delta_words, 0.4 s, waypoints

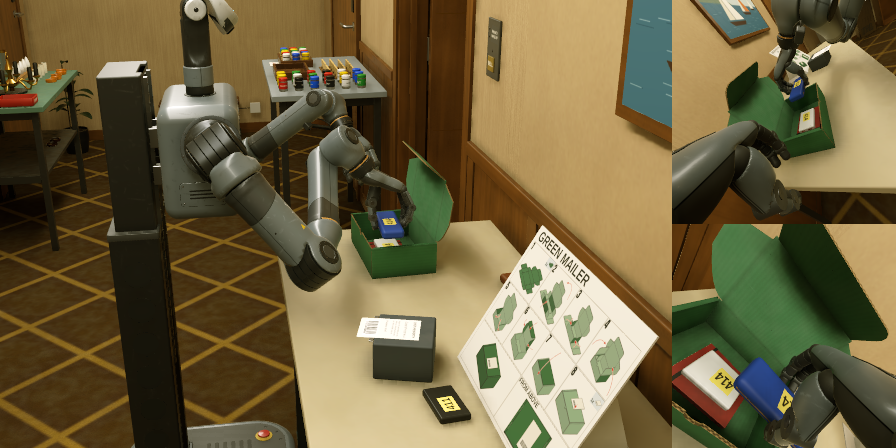R 118 684 1783, 8 98 -20, 99 -4 16, 47, tips 15 9 123, 26 72 125, 6 72 125, -15 71 121. L 43 670 2080, 9 99 -10, -61 14 78, 42, tips 17 -18 123, 26 -76 124, 6 -76 125, -15 -76 121. Base. Camera 1605, -1 36 93, 100 2 0

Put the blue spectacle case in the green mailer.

R left 6 down 23 away 68 cw 3 close 14t503523498i499490497m500494498r500497499 L left 1 tipaway 0 close 1t500500500i500500500m500500500r500500500 B500500500
